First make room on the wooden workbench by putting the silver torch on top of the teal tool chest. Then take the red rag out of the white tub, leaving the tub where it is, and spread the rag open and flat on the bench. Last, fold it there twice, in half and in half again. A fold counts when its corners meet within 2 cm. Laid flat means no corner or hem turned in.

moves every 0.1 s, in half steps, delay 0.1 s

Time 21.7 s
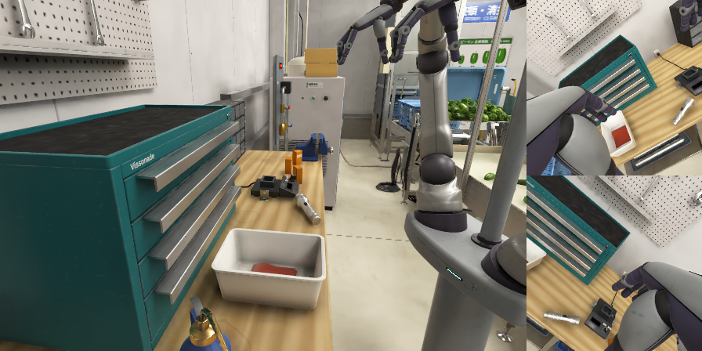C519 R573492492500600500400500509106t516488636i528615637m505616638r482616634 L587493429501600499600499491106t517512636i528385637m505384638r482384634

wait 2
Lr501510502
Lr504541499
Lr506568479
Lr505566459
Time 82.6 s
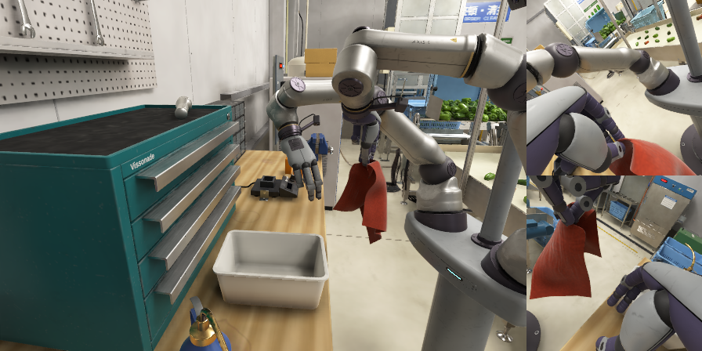C519 R533577438524597503516499401045t516521637i525582638m506582638r489530588 L563552432507599512453514413000t518454635i523439638m505442636r489472570

R509510482501492498500
hold
L500500500
R500500500500500500500
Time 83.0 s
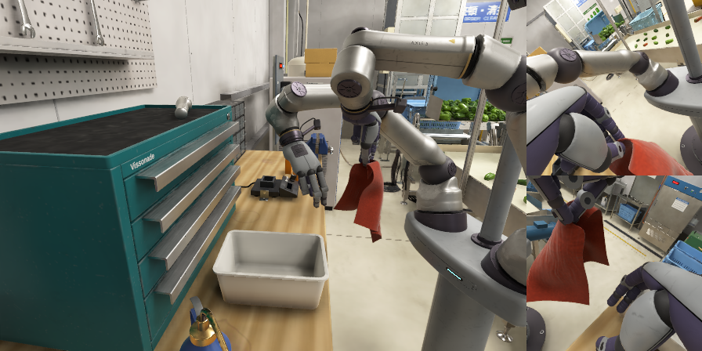C519 R534578435524597505519500402045t516521637i525582638m506582638r489530588 L563552432508599512453514413000t518454635i523439638m506442636r489472570

hold
hold
hold
hold
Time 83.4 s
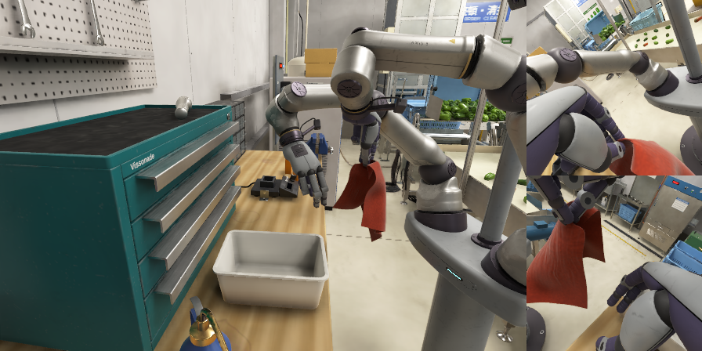C519 R534578435524597505519500402045t516521637i525582638m505582638r489530588 L563552432508599512453514413000t518454635i523439638m506442636r489472570

hold
hold
hold
hold
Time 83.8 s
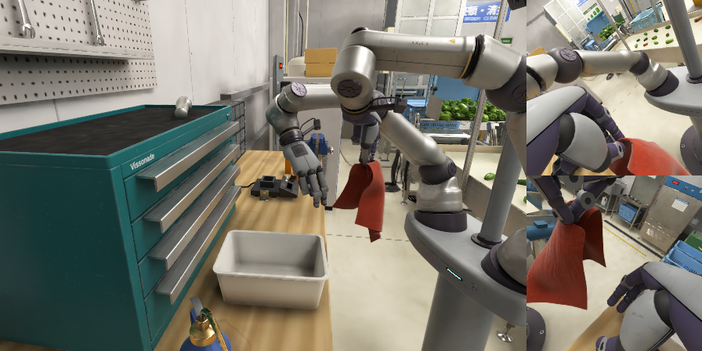C519 R534578435524597505519500402045t516521637i525582638m506582638r489530588 L563552432508599512453514413000t518454635i523439638m506442636r489472570

hold
hold
hold
hold
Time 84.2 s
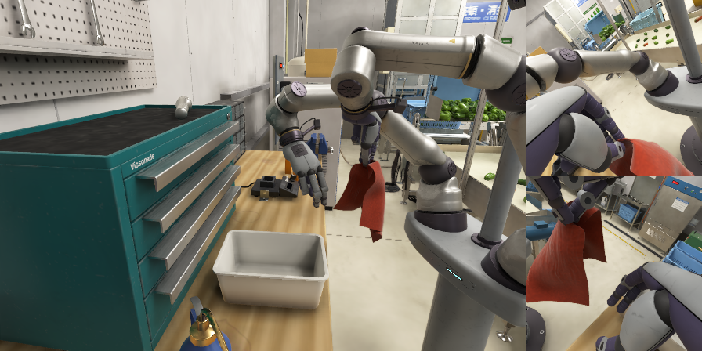C519 R534578435524597505519500402045t516521637i525582638m506582638r489530588 L563552432508599512453514413000t518454635i523439638m506442636r489472570

hold
hold
hold
hold
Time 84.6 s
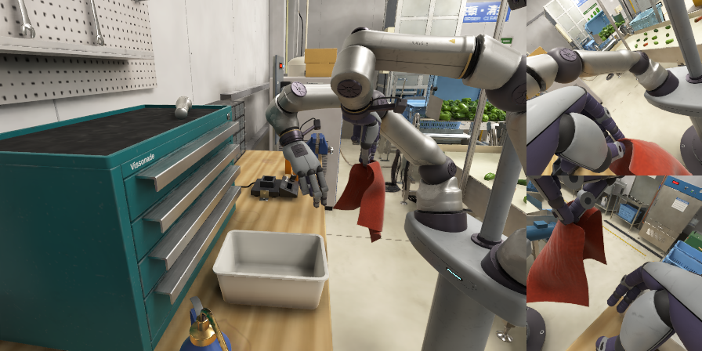C519 R534578435524597505519500402045t516521637i525582638m505582638r489530588 L563552432508599512453514413000t518454635i523439638m505442636r489472570

hold
hold
hold
hold
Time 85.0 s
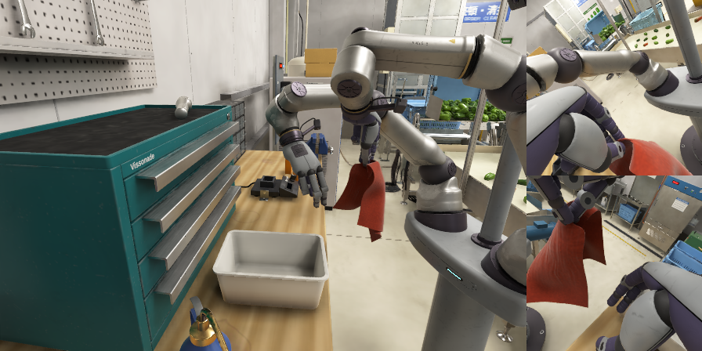C519 R534578435524597505519500402045t516521637i525582638m505582638r489530588 L563552432508599512453514413000t518454635i523439638m505442636r489472570

hold
hold
hold
hold
